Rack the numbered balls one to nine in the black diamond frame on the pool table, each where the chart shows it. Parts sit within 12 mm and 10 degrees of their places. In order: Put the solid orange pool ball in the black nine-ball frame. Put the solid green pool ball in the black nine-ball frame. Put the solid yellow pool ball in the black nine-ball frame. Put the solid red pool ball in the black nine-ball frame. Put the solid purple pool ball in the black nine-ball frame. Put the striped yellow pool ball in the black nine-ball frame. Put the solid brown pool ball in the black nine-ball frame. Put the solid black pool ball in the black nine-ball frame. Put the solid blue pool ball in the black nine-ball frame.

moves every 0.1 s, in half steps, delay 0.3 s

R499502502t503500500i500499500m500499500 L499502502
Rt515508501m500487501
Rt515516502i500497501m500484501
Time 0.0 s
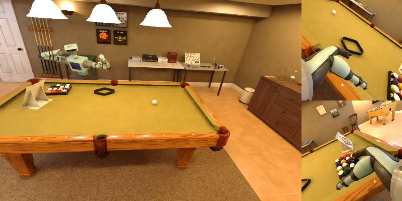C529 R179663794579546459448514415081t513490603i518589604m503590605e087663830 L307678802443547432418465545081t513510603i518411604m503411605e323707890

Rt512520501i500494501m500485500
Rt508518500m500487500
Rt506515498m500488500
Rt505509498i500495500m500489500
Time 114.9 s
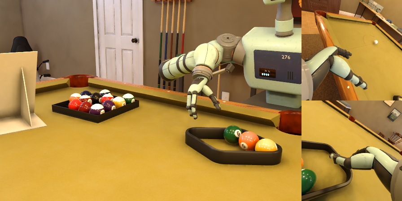C516 R538573471515596476428494431030t566522590i518573605m504555606e519557565 L700529456419547465446465576081t513510603i518411604m503411605e753558528

R413502564503522497500
R413502564503520497500
R413502564501520498500
R413500564501522498500
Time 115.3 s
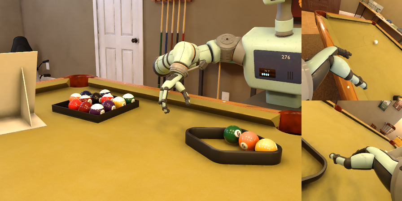C516 R516574487513596476417497444030t566522590i518573605m504555606e514555581 L700529456419547465446465576081t513510603i518411604m503411605e753558528

R414500562503522497500
R414502562504522499500
R414502562502522500500
R415502564501520498500
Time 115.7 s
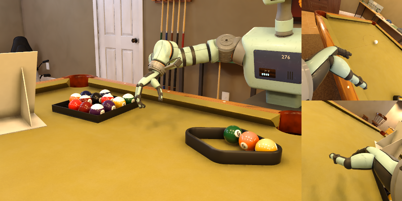C516 R496573501512596475409500458030t566522590i518573605m504555606e512552594 L700529456419547465446465576081t513510603i518411604m503411605e753558528

R415500564503520497500
R413500564504522499500
R412500562502522500500
R414502562502522500500
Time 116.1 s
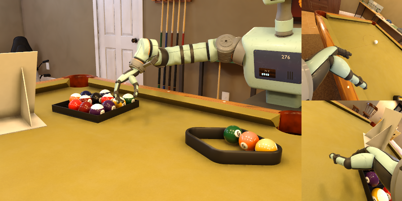C516 R477574514510596475404503473030t566522590i518573605m504555606e512548603 L700529456419547465446465576081t513510603i518411604m503411605e753558528

R414500562501522498500
R414500562503522497500
R414500560504522499500
R416504559502522501500
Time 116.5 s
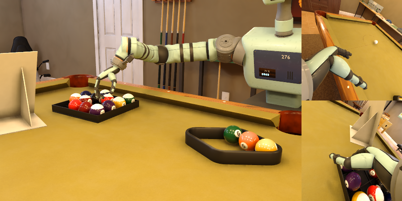C516 R457574528508597476401506490030t566522590i518573605m504555606e512546607 L700529457419547465446465576081t513510603i518411604m503411605e753558528

R419508557502520500500
R435516547502514500500
R454524532502508501500
R476518518
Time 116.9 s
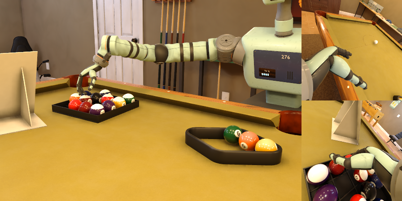C516 R438574542507597476401508506030t566522590i518573605m504555606e511545603 L699529457419547465446465576081t513510603i518411604m503411605e753558528

hold
hold
hold
hold
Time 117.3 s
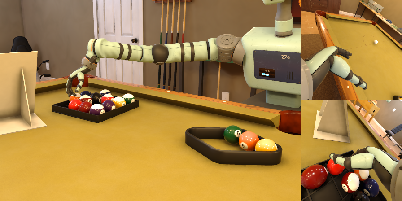C516 R426577550506597476401510513030t566522590i518573605m504555606e511544595 L699529456419547465446465576081t513510603i518411604m503411605e753558528

hold
R503500497
hold
hold
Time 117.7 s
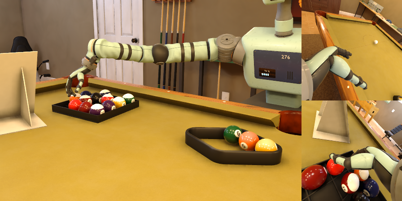C516 R426577550505597477401509513030t566522590i518573605m504555606e511544595 L699529457419547465446465576081t513510603i518411604m503411605e753558528

hold
R504536501498500499500
R504568499
R503558497
R505534495498500500500
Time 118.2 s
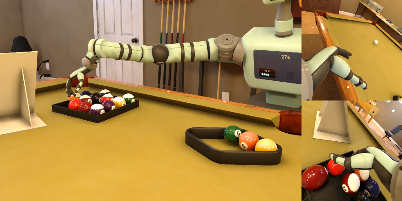C516 R427577549505597477401509513030t566522590i518573605m504555606e511544595 L699529457419547465446465576081t513510603i518411604m503411605e753558528

R506520492
R506514492
R504512493
R505510495
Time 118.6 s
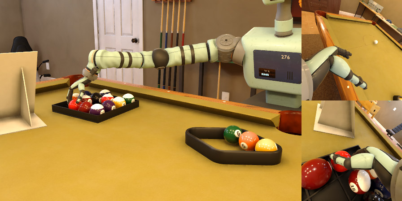C516 R427589548506597475401510513030t566522590i518573605m504555606e511550595 L699529456419547465446465576081t513510603i518411604m503411605e753558528

R503506497
hold
Rm500501500
hold
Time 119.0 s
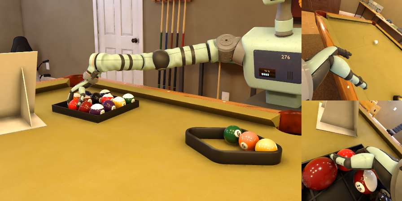C516 R428591546506597475401510513030t566522589i518573605m504555606e512551595 L700529457419547465446465576081t513510603i518411604m503411605e753558528

hold
hold
hold
hold
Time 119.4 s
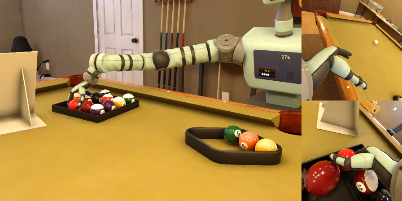C516 R428592546506597475401509513030t566522590i518573605m504555605e512551594 L699529457419547465446465576081t513510603i518411604m503411605e753558528

hold
hold
hold
Rt498499502i500499500m500499500
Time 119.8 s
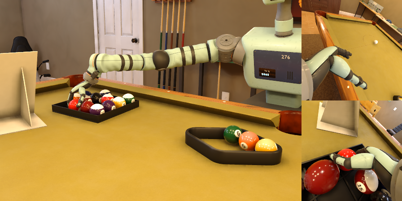C516 R428592546506597475401510513030t566522590i518573605m504555605e512551594 L699529457419547465446465576081t513510603i518411604m503411605e753558528

Rt493503505i500495500m500497500
Rt493504505
Rt492505505
Rt492506504i500496500
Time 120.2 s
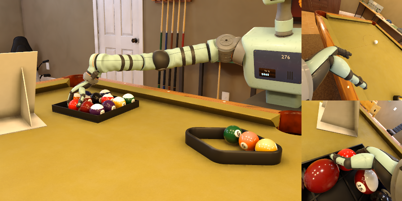C516 R428592546506597475401510513030t566521590i518573605m504555605e512551594 L699529457419547465446465576081t513510603i518411604m503411605e753558528

Rt491508503i500495500m500498500
Rt491508503i499494500
Rt491508503m500496499
R502502501t492508502m500497499
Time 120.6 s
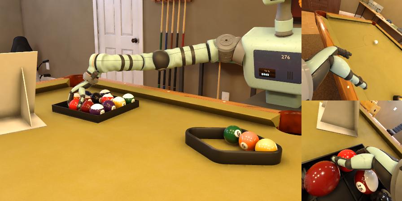C516 R428592546506597475401510513026t559523595i518570605m503553606e512551594 L699529457419547465446465576081t513510603i518411604m503411605e753558528

Rt494509501i501495500
hold
hold
R502500501
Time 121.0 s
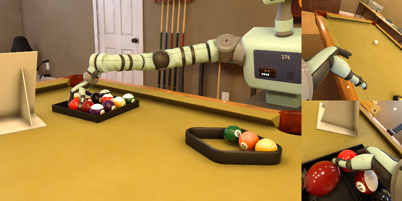C516 R428591546506597475401509513027t555522598i517570606m503554606e512551594 L700529456419547465446465576081t513510603i518411604m503411605e753558528

R502498501
R502496501
R502492501
R502480501t501510498
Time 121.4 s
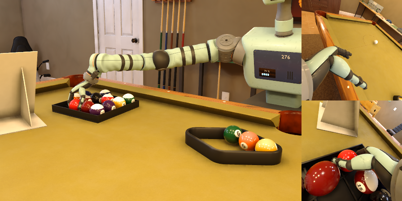C516 R428591546506597475401509513027t556522597i517571606m503554606e512551594 L700529456419547465446465576081t513510603i518411604m503411605e753558528

R502466501
R504444499
R511430493499500502500t498507499i500496500m500499499
R538436477495498505500t496504501m500499500
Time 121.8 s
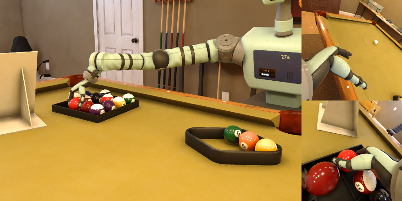C516 R428589546506597475401510513027t556523597i517571606m503554606e511550595 L699529457419547465446465576081t513510603i518411604m503411605e753558528

R564448458492496510500t493503503i501497500m501500500
R579470446492496510500e502496541
R586490440492496510500
R590502437494494508500
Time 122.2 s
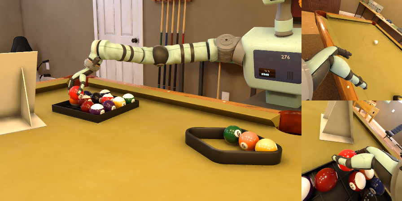C516 R431576543504596474401508513023t560526595i517571606m503553606e511546598 L699529456419547465446465576081t513510603i518411604m503411605e753558528

R590502437494494508500t498506500
R590504439494494508500
R588504438493494506500t499507499
R588504438493494506500t498507500
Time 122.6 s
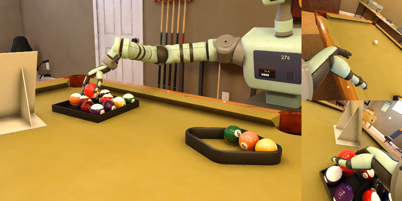C516 R447572532497595469400500510027t557524597i518572606m503555607e511547606 L699529457419547465446465576081t513510603i518411604m503411605e753558528

R588502438495494505500t496507501
R588502438497492505500t494506502
R588502438497492503500
R588500438497492503500
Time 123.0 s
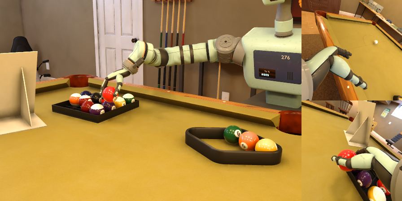C516 R468573516492593464400493506026t559525596i518572606m503555607e512550603 L699529457419547465446465576081t513510603i518411604m503411605e753558528

R588502440499492502500
R586502440500492500500
R586500438500492500500e514506429
R586500440500490500500e518502428
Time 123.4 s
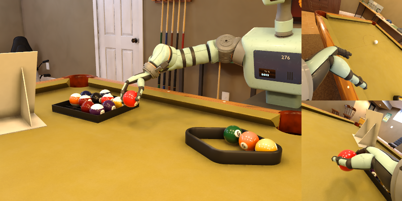C516 R487573502491592462401490500027t558524597i518572606m503555607e512554592 L699529456419547465446465576081t513510603i518411604m503411605e753558528

R586500440500490498500e521504427
R586500440501490496500e527504424
R584500441501490496500e531500425
R584500441501490496500e536496426
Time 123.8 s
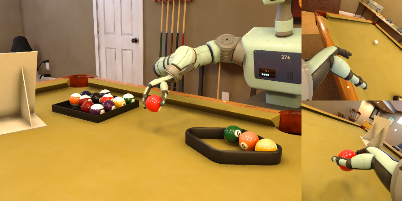C516 R506573488492592462401489494027t558524597i518572606m503555607e515557576 L700529456419547465446465576081t513510603i518411604m503411605e753558528

R585500442502490493500
R585500442502488491500
R584500441502488491500
R584500441502488493500
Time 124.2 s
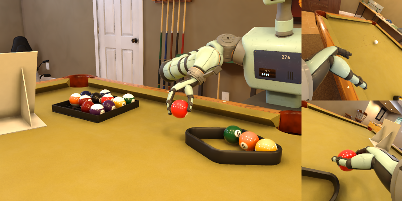C516 R526573474498593463401492487027t558524597i518572606m503555607e522557560 L700529456419547465446465576081t513510603i518411604m503411605e753558528

R585500442502488491500
R583502443502488491500
R578506446502490491500
R562516458500492492500
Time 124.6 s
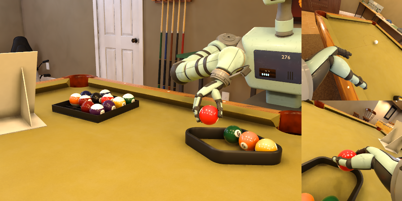C516 R545574460506594466402499478027t558524597i518572606m503555607e533556544 L700529456419547465446465576081t513510603i518411604m503411605e753558528

R544524471499494494500
R523516486
hold
hold
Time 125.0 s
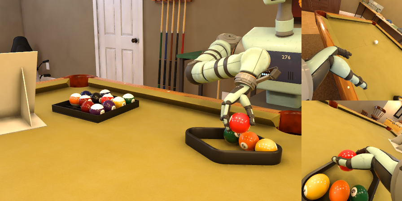C516 R562576448515594469404506471027t558524597i518572606m503555607e545554533 L700529456419547465446465576081t513510603i518411604m503411605e753558528

hold
R499500502
hold
R501512504502502500500
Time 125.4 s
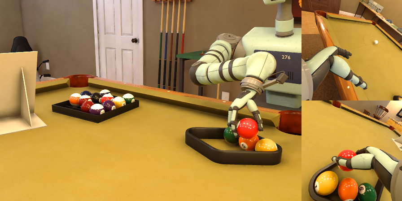C516 R565578446516594469405507470027t558524597i518572606m503555607e548555532 L700529456419547465446465576081t513510603i518411604m503411605e753558528

R501536506503508497500
R501552506503508497500
R501554504e506514501
R501542504e502510501
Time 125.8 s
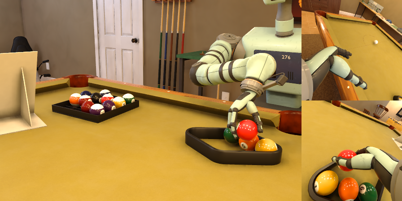C516 R565580446516594470404507471027t558524597i518572606m503555607e548555532 L700529456419547465446465576081t513510603i518411604m503411605e753558528

R501528504500500500500
R499518502
R499512502
hold
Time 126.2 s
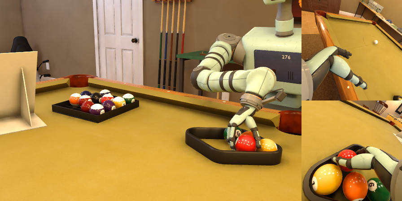C516 R565590446516594471404509474027t558524597i518572606m503555607e549559533 L700529456419547465446465576081t513510603i518411604m503411605e753558528

Rt498507500
hold
hold
Rt505497497i500502500m500500499
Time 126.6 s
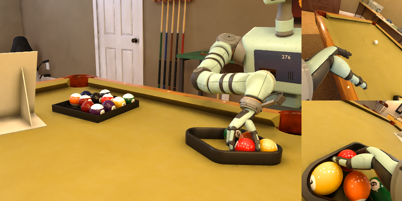C516 R565592446516594471404509474027t558524597i518572606m503555607e550560533 L700529456419547465446465576081t513510603i518411604m503411605e753558528

Rt505499496
Rt505500496m500501500
R500502502t505498495
Rt506495496
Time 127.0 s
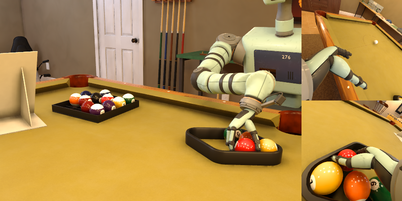C516 R565592446516594471404509474028t561524595i518573606m504555606e549560533 L700529456419547465446465576081t513510603i518411604m503411605e753558528

Rt506493496
hold
hold
hold
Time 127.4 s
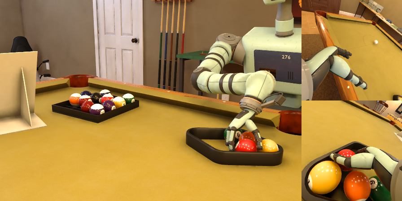C516 R565592446516594471404509474031t568521589i518574606m504555606e550561533 L700529456419547465446465576081t513510603i518411604m503411605e753558528

R496482509
R489460515m500501500
R482438519500502500500
R470428522502506500500
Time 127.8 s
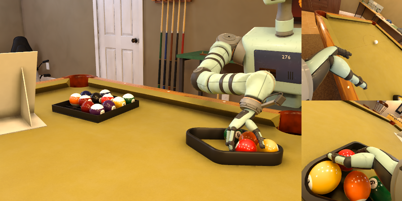C516 R565592446516594471404509474035t571517588i518574606m504556606e550560533 L700529456419547465446465576081t513510603i518411604m503411605e753558528

R447440529502512501500t498502501
R425456537503516503500t496503502e460472520
R411478542504518501500t496503502
R407494543504520501500t497503501
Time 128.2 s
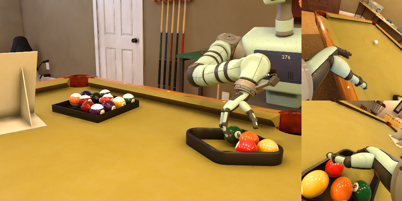C516 R561580450516594471403509476035t571517588i518574606m504556606e545556534 L700529456419547465446465576081t513510603i518411604m503411605e753558528

R406500543505520503500
R406500543505518503500
R406500545504518501500
R406500545504520501500
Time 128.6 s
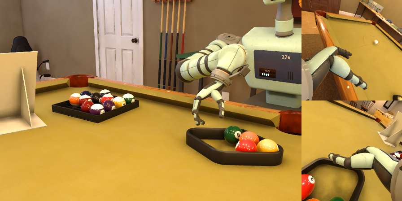C516 R542574458511595471401508490032t567520589i518574606m504556606e536553540 L700529456419547465446465576081t513510603i518411604m503411605e753558528

R408500545504520501500
R408500547504518501500
R412500554504518501500
R416500561506518499500
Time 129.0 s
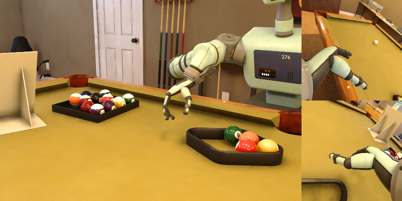C516 R518574469505596473400507506031t567522589i518574606m504556606e528553549 L700529456419547465446465576081t513510603i518411604m503411605e753558528

R424500568506518499500
R430500577506518499500
R438500583508518498500
R445500587508518498500
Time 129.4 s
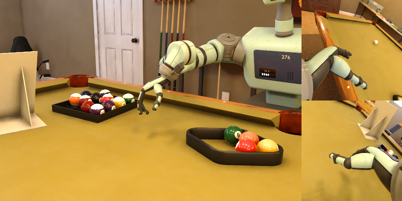C516 R499574481503597477402507520031t567522589i518574606m504556606e522551557 L700529456419547465446465576081t513510603i518411604m503411605e753558528

R450498590508518498500
R451500594509518496500
R453500594509516496500e480466562
R455500593509516496500
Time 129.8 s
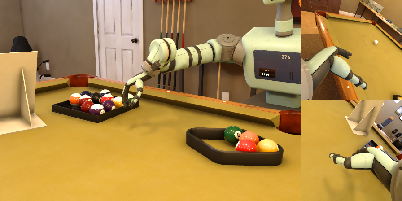C516 R486573499501598481406507534031t566522589i518574606m504556606e516550570 L700529456419547465446465576081t513510603i518411604m503411605e753558528

R455498593511518495500e489464556
R452500592511518493500e492464551
R454502589509516494500
R457508585509516496500
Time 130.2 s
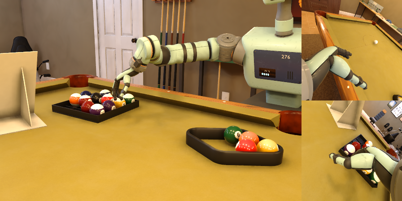C516 R475573520502599488412508546031t566522589i518574606m504556606e511545585 L700529457419547465446465577081t513510603i518411604m503411605e753558528

R465520570508512498500
R477528549506506499500
R488520526
hold
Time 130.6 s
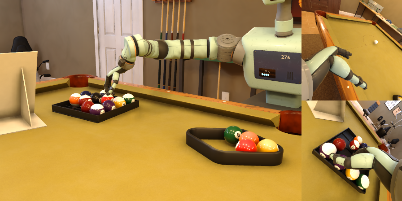C516 R466574537505600493418508556031t566522589i518574606m504556606e510539596 L700529456419547465446465576081t513510603i518411604m503411605e753558528

hold
hold
R502530500
R502554500
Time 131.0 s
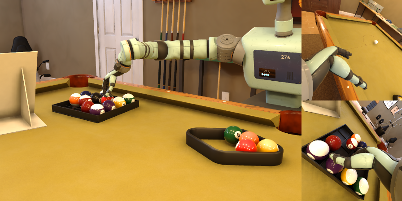C516 R463578544506600496419507559031t566522589i518574606m504556606e510540600 L699529457419547465446465576081t513510603i518411604m503411605e753558528

R502548500
R503532497
R503522497
R503518497
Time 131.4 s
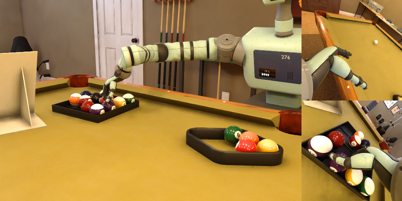C516 R463585544506600496419507559031t566522589i518574606m504556606e511543600 L700529456419547465446465576081t513510603i518411604m503411605e753558528

R503516495
R501512494
hold
hold
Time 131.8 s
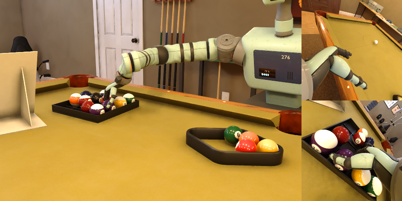C516 R463589543506600496419507559031t566522589i518574606m504556606e511546600 L700529457419547465446465576081t513510603i518411604m503411605e753558528

hold
Rt493504505i500501500m500496500
Ri500494500
Rt492504505
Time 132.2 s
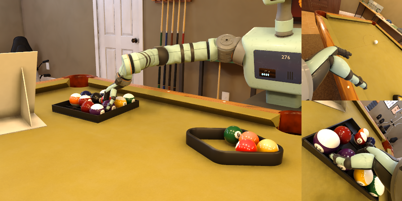C516 R463590542505600496419507559031t566522589i518574605m504556606e511547598 L700529456419547465446465576081t513510603i518411604m503411605e753558528

Rt492506504
Rt491508503i500496500m500499499
Rt491508502
Rt491508502i501495500m500498499
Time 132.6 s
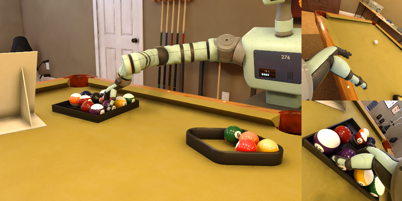C516 R463590542506600496419507559026t560524594i518571605m504553606e511547598 L700529456419547465446465576081t513510603i518411604m503411605e753558528

hold
Rt495509501
Rt497510499i500494500
hold
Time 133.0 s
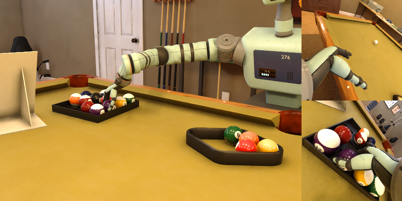C516 R463590542506600496419507559027t556524597i517572605m503554605e511547598 L700529456419547465446465576081t513510603i518411604m503411605e753558528

hold
hold
hold
hold
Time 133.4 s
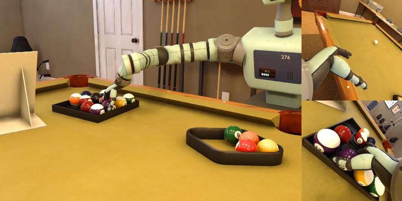C516 R463590542506600496419507559025t557525596i517572605m503553605e511547599 L699529456419547465446465576081t513510603i518411604m503411605e753558528

R501500504
hold
hold
hold
hold
